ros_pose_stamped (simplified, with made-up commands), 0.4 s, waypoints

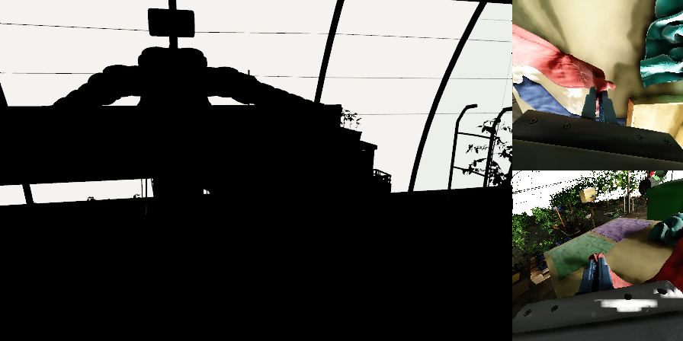R 605 215 908, 53 82 -22, 84 -55 0, 6. L 770 122 914, 0 0 -100, 97 -25 0, 7. Base. Camera 1862 -8 1282, -95 22 -23, 22 98 1
right_pose: {position: {x: 0.6045, y: 0.2150, z: 0.9084}, orientation: {x: -0.688, y: -0.372, z: -0.547, w: 0.296}}
right_gripper: {position: 0.0061}
left_pose: {position: {x: 0.7697, y: 0.1222, z: 0.9140}, orientation: {x: -0.790, y: -0.612, z: 0.000, w: 0.002}}
left_gripper: {position: 0.0073}
base: {forward: 0.0000, left: 0.0000, turn_left: 0.000}

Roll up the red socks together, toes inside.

right_pose: {position: {x: 0.6151, y: 0.2025, z: 0.9383}, orientation: {x: -0.663, y: -0.361, z: -0.576, w: 0.314}}
right_gripper: {position: 0.0072}
left_pose: {position: {x: 0.7429, y: 0.1275, z: 0.9446}, orientation: {x: -0.824, y: -0.567, z: -0.001, w: -0.001}}
left_gripper: {position: 0.0079}
